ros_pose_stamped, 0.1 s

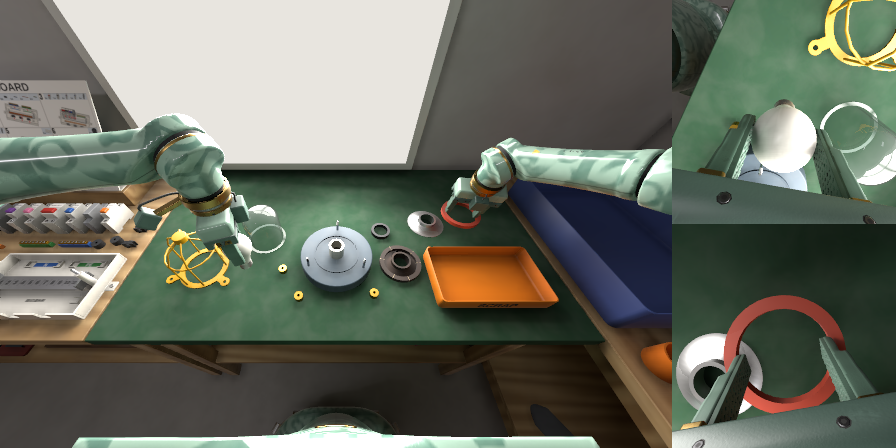R 621 -369 58, 24 -7 -97, -23 -97 1, 66. L 421 197 161, 0 1 -100, 94 34 0, 53. Base. Head 0 49. Camera 162 0 526, 66 0 -75, 0 -100 0
right_pose: {position: {x: 0.6207, y: -0.3691, z: 0.0577}, orientation: {x: 0.986, y: -0.112, z: 0.126, w: 0.022}}
right_gripper: {position: 0.0660}
left_pose: {position: {x: 0.4215, y: 0.1969, z: 0.1607}, orientation: {x: -0.575, y: -0.818, z: -0.002, w: 0.002}}
left_gripper: {position: 0.0532}
base: {forward: 0.0000, left: 0.0000, turn_left: 0.000}
head: {pan: -0.001, tilt: 0.851}

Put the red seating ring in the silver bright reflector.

right_pose: {position: {x: 0.6212, y: -0.3204, z: 0.0621}, orientation: {x: 0.990, y: -0.064, z: 0.126, w: 0.016}}
right_gripper: {position: 0.0693}
left_pose: {position: {x: 0.4215, y: 0.1967, z: 0.1609}, orientation: {x: -0.575, y: -0.818, z: -0.002, w: 0.002}}
left_gripper: {position: 0.0472}
base: {forward: -0.0001, left: 0.0000, turn_left: 0.000}
